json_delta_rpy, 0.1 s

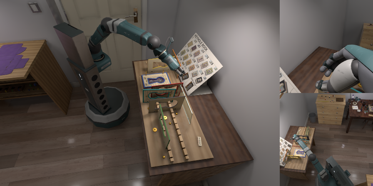R 140 -774 246, 51 -41 -75, -61 -79 2, 19, tips 15 30 125, 24 64 125, 7 64 125. Base. Camera -497 -993 811, 48 42 -77, 64 -77 -2

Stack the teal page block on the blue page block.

{"base": {"forward": 0.0, "left": 0.0, "turn_left": -2.0}}
